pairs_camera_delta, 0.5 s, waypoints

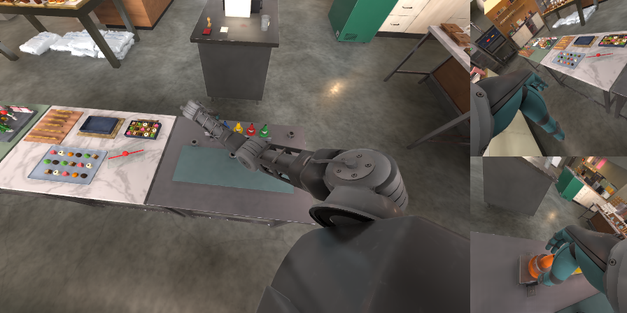R -138 -197 919, 0 47 88, 60 -70 37, 58, tips 14 10 124, 24 83 125, 6 83 125, -10 40 66. L -487 285 280, 0 47 88, 86 44 -24, 96, tips 15 12 123, 21 -106 124, 4 -106 125, -13 -107 122. Base. Head -60 62. Camera 819, 0 -47 -88

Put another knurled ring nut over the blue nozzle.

R: position x=-46 y=+12 z=-45 rotation rx=-0.3 ry=-13.3 rz=-25.4 grip=-1 thumb thumb_x=+0 thumb_y=+0 thumb_z=+0 index index_x=+0 index_y=+0 index_z=+0 middle middle_x=+0 middle_y=+1 middle_z=+0 ring ring_x=+0 ring_y=+0 ring_z=-1 | L: position x=+0 y=+0 z=+0 | base forward=+0 left=+0 turn_left=+0.0 | head pan=+0.1 tilt=+0.0
